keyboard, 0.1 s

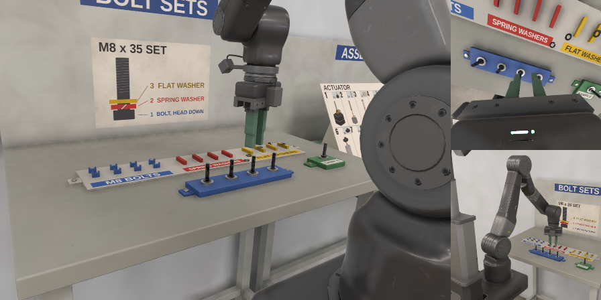R 70 175 666, -1 100 0, 55 0 83, 24. Base. Camera 1116, 2 29 96, 100 -6 0

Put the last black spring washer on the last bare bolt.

> a1 f5 w21 e2
